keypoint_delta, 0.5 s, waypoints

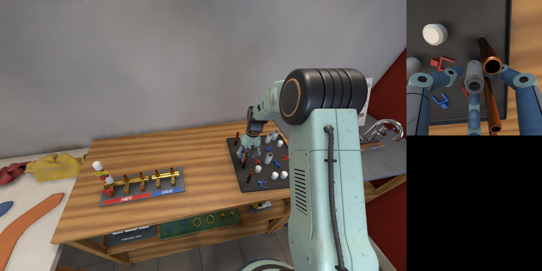R 220 644 505, 0 100 -1, -85 1 53, 38, tips 0 -27 147, 23 13 147, -23 13 147. Base. Head -11 45. Camera 1561, 0 71 71, 100 0 0

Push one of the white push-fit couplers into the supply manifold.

R500502500477500515523500485t500510500i491495500m509495500 B500500500
